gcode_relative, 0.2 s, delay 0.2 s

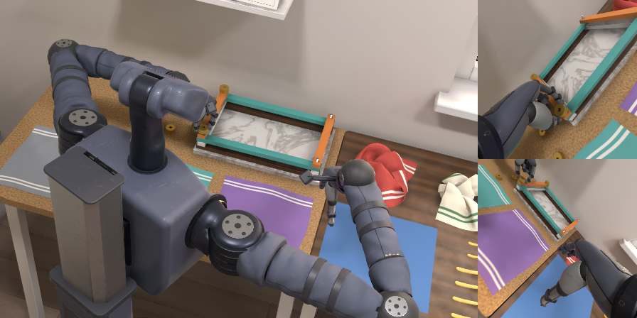R 405 -245 932, 0 0 -100, 74 67 0, 96, tips 15 -12 123, 21 106 124, 4 106 125, -13 107 122, -28 104 102. L 455 195 870, 0 0 -100, -100 -5 0, 6, tips 5 -33 124, 26 -63 125, 6 -44 70, -10 -42 62, -22 -40 56. Base. Camera -675 -733 2144, 59 42 -69, 63 -77 8

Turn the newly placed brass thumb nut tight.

T2 G91 G1 X0.0 Y0.0 Z0.0 A0.0 B0.0 C0.0 S4.2
T2 M100 (thumb) -7.1 11.1 1.6
T2 M100 (index) 5.9 -9.2 2.4
